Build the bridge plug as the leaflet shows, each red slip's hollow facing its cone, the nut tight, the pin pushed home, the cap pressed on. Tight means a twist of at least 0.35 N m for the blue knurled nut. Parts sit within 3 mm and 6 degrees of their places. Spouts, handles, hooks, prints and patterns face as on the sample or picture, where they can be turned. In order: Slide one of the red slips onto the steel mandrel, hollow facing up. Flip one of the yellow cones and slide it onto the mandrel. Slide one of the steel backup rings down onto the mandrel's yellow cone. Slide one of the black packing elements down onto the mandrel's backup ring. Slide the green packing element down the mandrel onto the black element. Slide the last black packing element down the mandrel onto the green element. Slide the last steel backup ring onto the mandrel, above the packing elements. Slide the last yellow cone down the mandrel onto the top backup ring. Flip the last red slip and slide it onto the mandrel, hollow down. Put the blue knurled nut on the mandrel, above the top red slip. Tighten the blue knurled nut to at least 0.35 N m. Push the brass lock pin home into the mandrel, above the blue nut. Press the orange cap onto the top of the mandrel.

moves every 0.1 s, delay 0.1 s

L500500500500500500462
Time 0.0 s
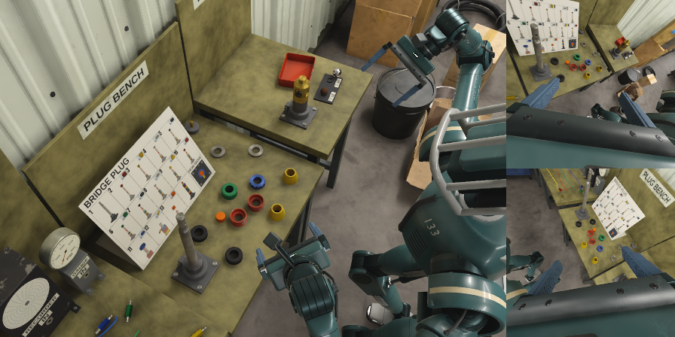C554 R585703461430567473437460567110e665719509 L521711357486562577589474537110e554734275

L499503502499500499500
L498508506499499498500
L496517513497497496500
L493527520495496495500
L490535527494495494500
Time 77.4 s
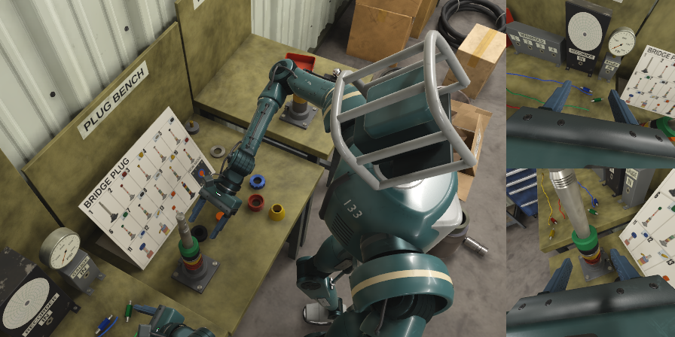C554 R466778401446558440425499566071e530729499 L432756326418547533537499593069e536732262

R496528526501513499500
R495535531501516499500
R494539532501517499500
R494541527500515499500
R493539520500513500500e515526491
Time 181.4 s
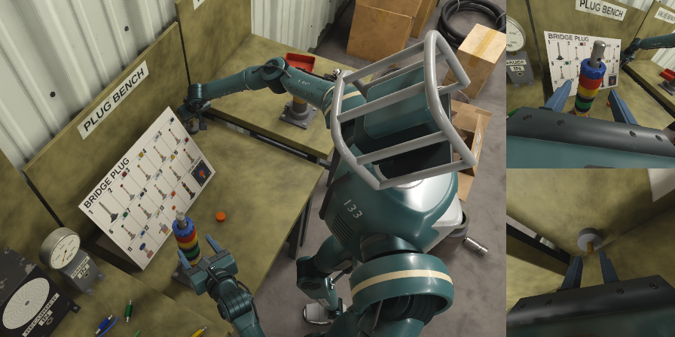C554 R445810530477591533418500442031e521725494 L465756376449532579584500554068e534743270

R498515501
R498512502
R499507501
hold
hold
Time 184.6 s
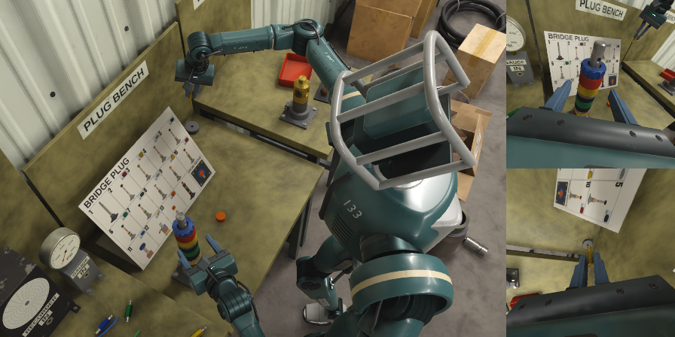C554 R456745500475596509403474503012e543701511 L465756376449532580584500554068e534743270

R509472472489516504500
R509474472489516504500
R509476472489515503500
R509478471489515504500
R509480472489516504500e506494501
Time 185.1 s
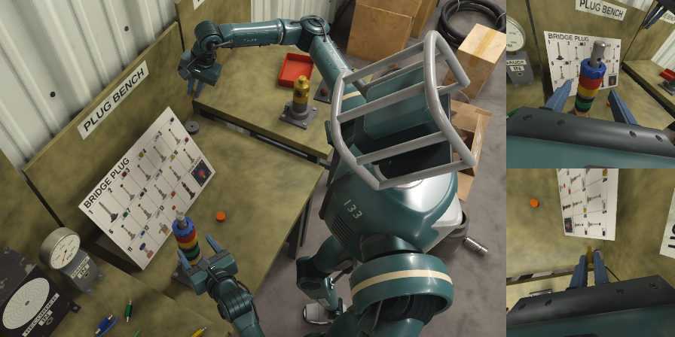C554 R461731485469595499411471535012e546699511 L465756376449532579584500554068e534743270

R509482473489516504500
R510483472489516504500
R510485472490516504500
R509485472490516503500
R509486473489516503500
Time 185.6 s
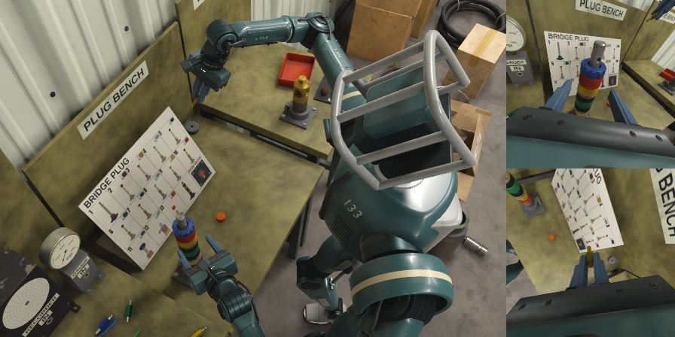C554 R466722471461592492428475564012e548697512 L465756376449532579584500554068e534743270

R509487473489516504500
R509487473489516504500
R509487473489516504500
R509487473489515504500
R509487473490515504500
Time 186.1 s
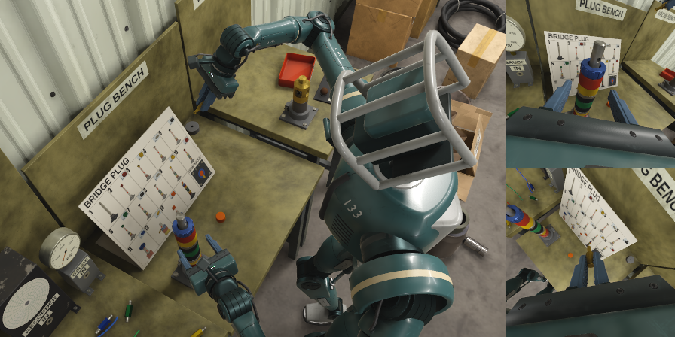C554 R470715457451586487451485586012e548696512 L465756376449532579584500554068e534743270

R508488475491515504500
R507490479491513503500
R505492485493509502500
R503495491496506501500
R502498495
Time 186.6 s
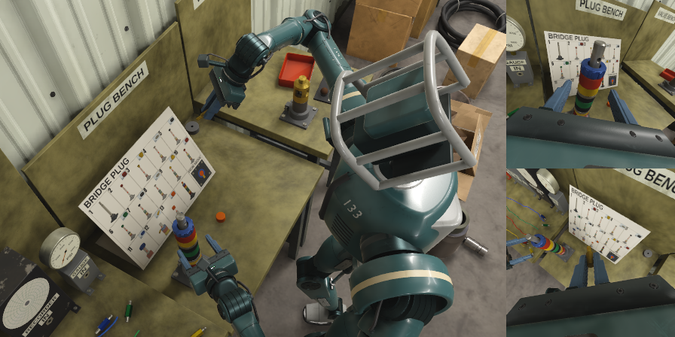C554 R474710446443581486471496596012e544695511 L465756376449532579584500554068e534743270

hold
hold
hold
B499501500
B498506500
B496512499
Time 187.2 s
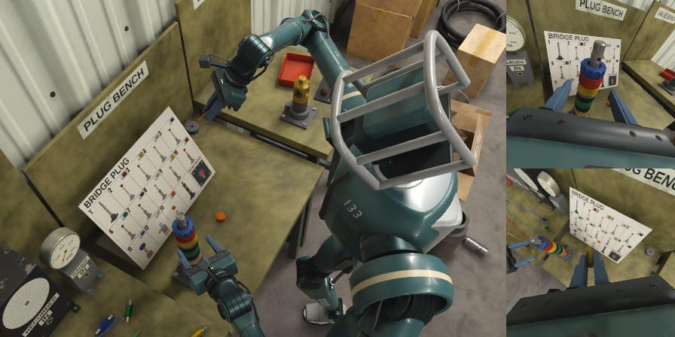C554 R475710445443581486473497596012e544694510 L465756375449532579584500554068e534743269

R500499499 B494519499
B492524499
B490529499
B489532499
B489535499
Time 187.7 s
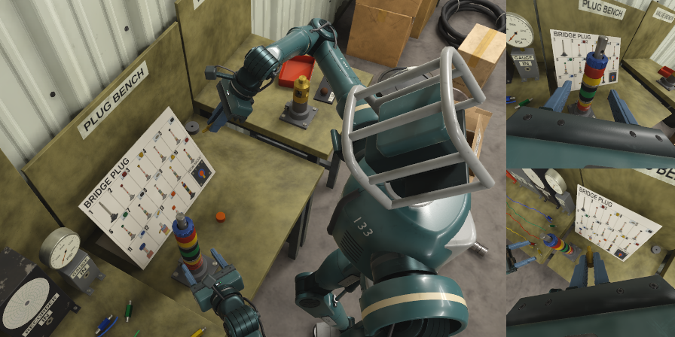C554 R480710432443581487473497596012e549694497 L470756363449532580584500554068e539743256

B488536499
B488536499
B488535499
B490533498
B491529498
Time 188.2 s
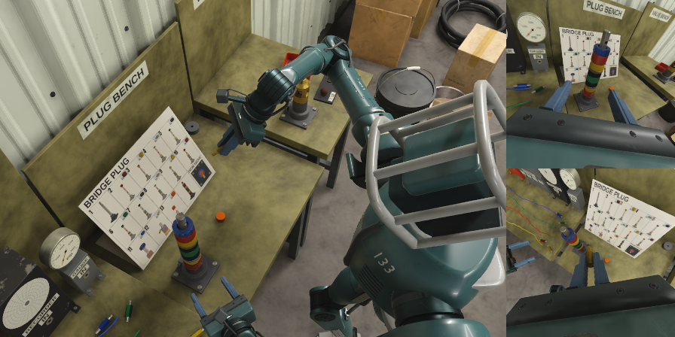C554 R487710414443581487473497596012e557694479 L477756345449532580584500554068e545743238

B492524499
B493519500
B496513500
B498507500
hold
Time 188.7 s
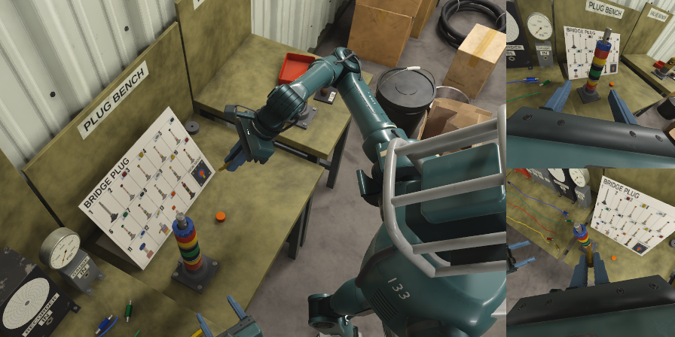C554 R490710405443581487474497596012e560694470 L480756336449532580585500553068e548743229

hold
hold
hold
hold
R499502498499502501500
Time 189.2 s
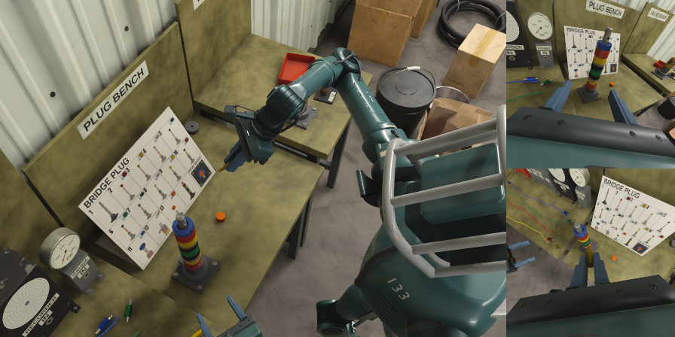C554 R490710405443581487474497596012e560694470 L480756336449532580585500553068e548743229

R497506495498504502500
R494512490496507504500
R492518486495511505500
R489523482494514507500
R487527479494515508500
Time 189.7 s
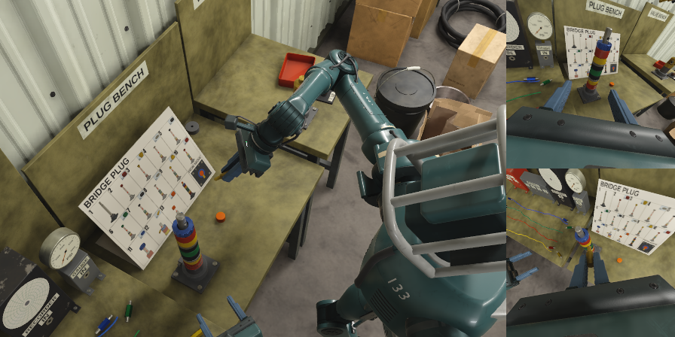C554 R486717400435576491489502599012e556696469 L480756336449532580585500553068e548743229

R486531476494515508500
R486534474495516509500
R485536474498516509500
R485535475501515509500e451514465
R486530479504515509500
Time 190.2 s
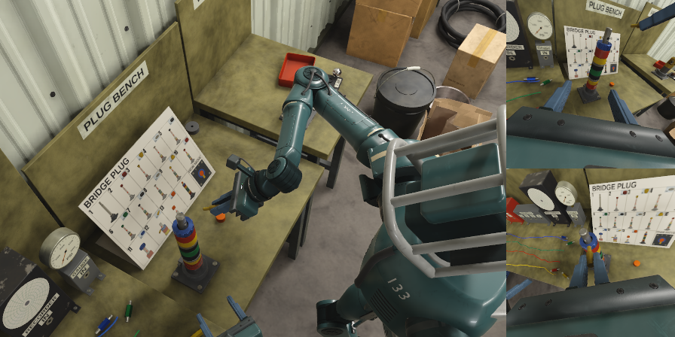C554 R478735387424565507516509598012e535702457 L480756336449532580585500553068e548743229

R488524484506515510500
R491517489507515511500e465506458
R493513493508514511500e470495460
R495509495508513510500e475492463
R496507496507511508500e480492466
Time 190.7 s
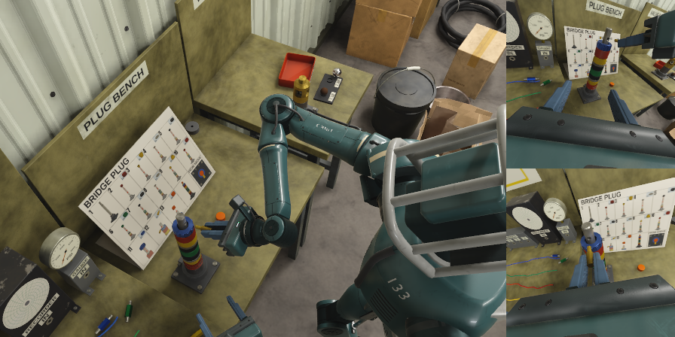C554 R474744381419548534540502592012e517704436 L480756336449532580585500553068e548743229

R498504498505508506500e487494476
R499502499503505504500e492494486
hold
R500500500501501500500e498492496
hold
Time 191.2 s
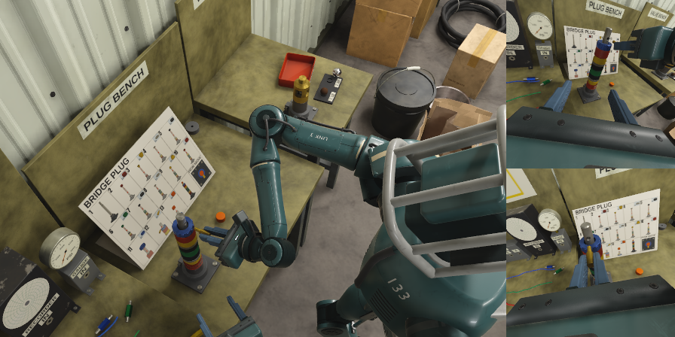C554 R473745380420540544548500588012e513701428 L480756336449532580585500553068e548743229

hold
hold
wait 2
R495501503
R491501506e502492503
R488501508500500501500e501485501 Le500500500
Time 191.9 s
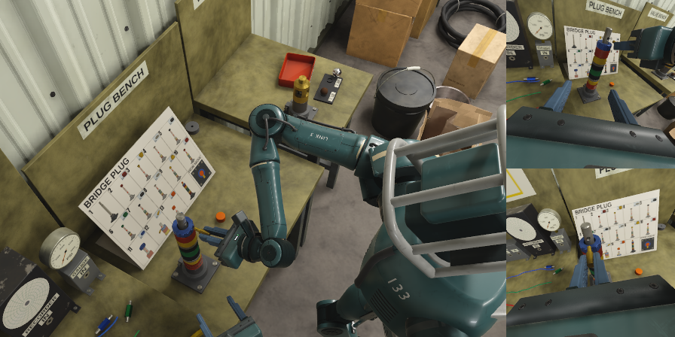C554 R472746381420541544548500588012e514699428 L480756336449532580585500553068e548743229

R487500507e501482500
R489500506e501486500
R491501505e501491499
R492500505e501491499
R492499505e501491499
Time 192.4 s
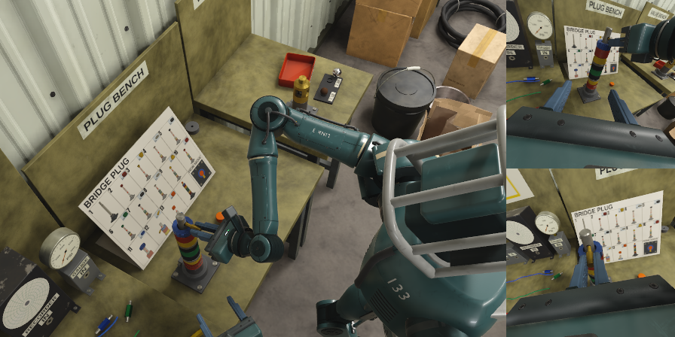C554 R466746384419540544548500588012e514692428 L480756336449532580585500553068e548743229

R491500506e501492499
R491500506e501492499
R493499505
R495499504
hold
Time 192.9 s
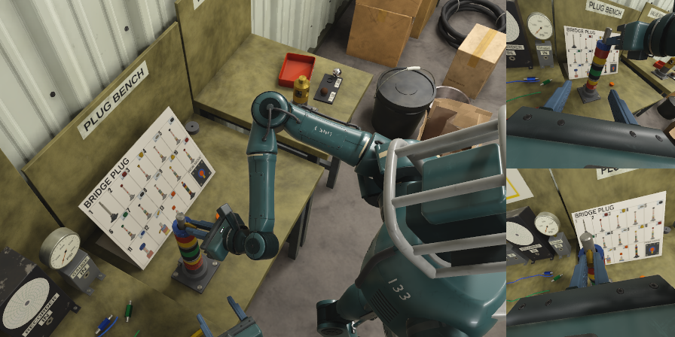C554 R464746385419540543547500588012e514689428 L480756336449532580585500553068e548743229

hold
R493500505
R490500507
R488500508
R486500509
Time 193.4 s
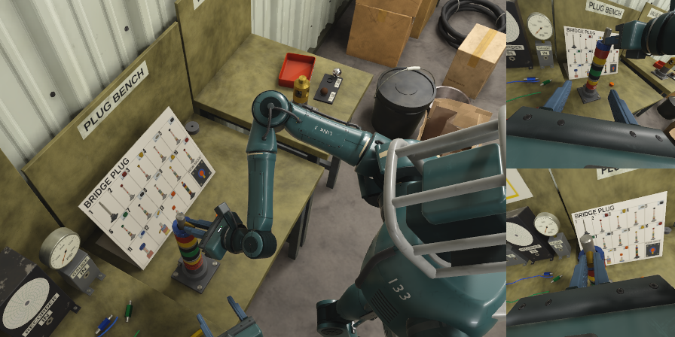C554 R463746385419541543547500588012e515689428 L481756336449532580585500553068e548743229

R483500511
R480500512
R480500513
hold
hold
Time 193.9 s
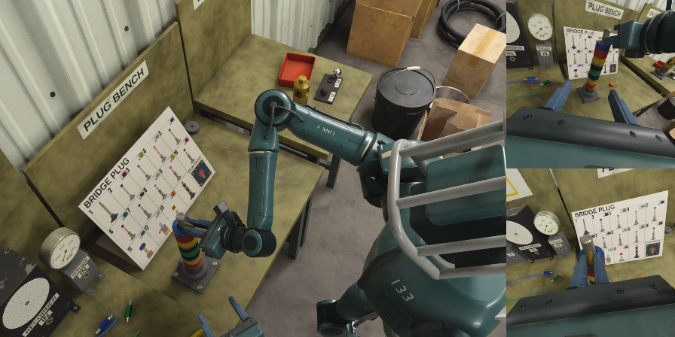C554 R463746385420542542546499589012e515689429 L481756336449532580585500553068e548743229

R490500506500501501500
R498500501500500501500
R499500500
R499500500500500500516
hold
hold
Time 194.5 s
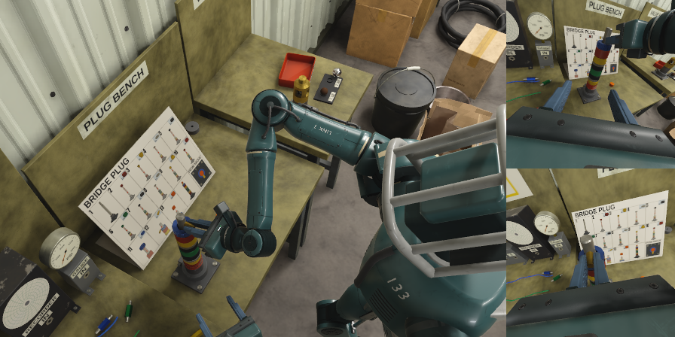C554 R463746385420542542547500589020e515689429 L480756336449532580585500553068e548743229

hold
hold
hold
hold
R506500497
R513500493
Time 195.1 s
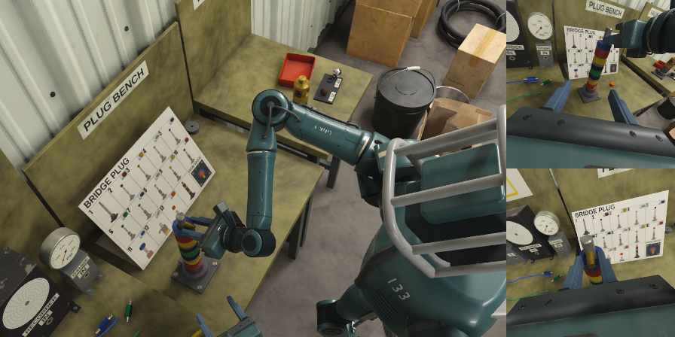C554 R463746385420542542547500588028e515690429 L480756336449532580585500553068e548743229

R521500489e496499490
R526502488500500500520e495496486
R524508495498501497500e497498491
R518516506496502494500
R514528519493503490500
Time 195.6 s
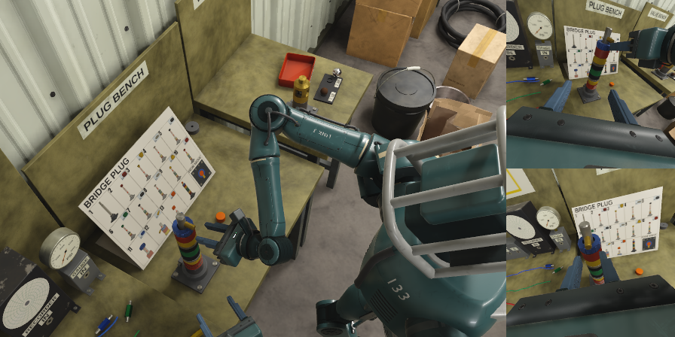C554 R474748381421545542547500588041e513689426 L480756336449532580585500553068e548743229

R512538529492504487500
R509541536490505485500
R505541540490505484500
R502541542489504483500e529509540
R500540542489504484500e529507535
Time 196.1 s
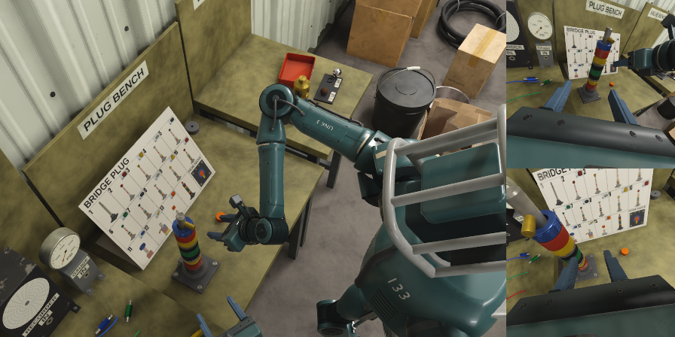C554 R478768398438569538554502584048e524696446 L480756336449532580585500553068e548743229

R500539542489504484500e528507530
R500538541490504485500e527513527
R499540540491504486500e524518521
R500542539492504487500
R500543535493503489500
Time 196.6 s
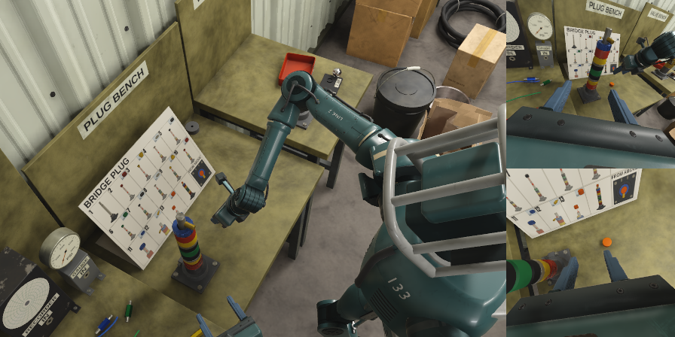C554 R478789420462588527560501580048e537703458 L480756336449532580585500553068e548743229

R499544531494502492500
R499544523496501495500e500522498
R498539516498501497500e497522495
R498528508
R498517503
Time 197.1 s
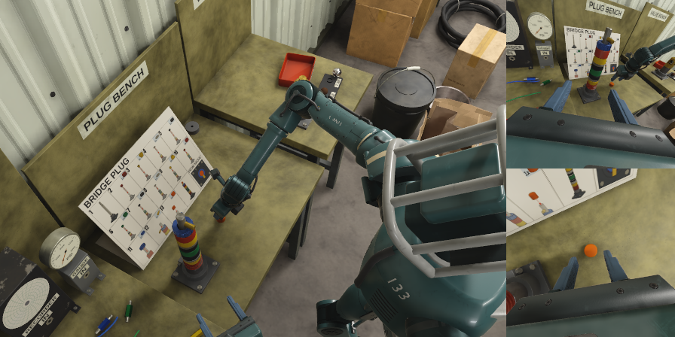C554 R477811433474594521563500578048e537713457 L480756336449532580585500553068e548743229

R498508501
R499504500
hold
hold
hold
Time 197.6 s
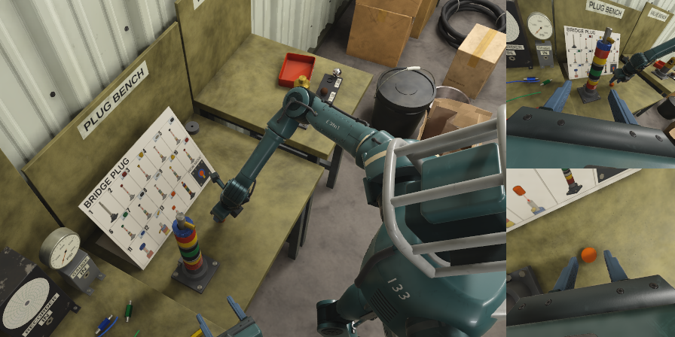C554 R476814433474594521563500578048e537714457 L480756336449532580585500553068e548743229

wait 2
R499504500500500499493
R497508500
R496512499
R497513500
R498512501
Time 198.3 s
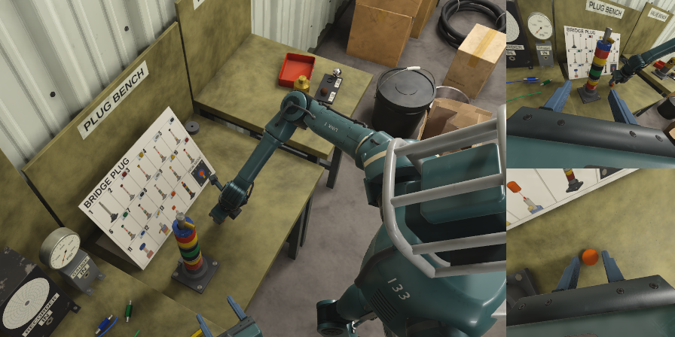C554 R475819433474594521563500578041e535717454 L480756336449532580585500553068e548743229

R499510501
R499506500
hold
hold
R500500501500500500485
hold
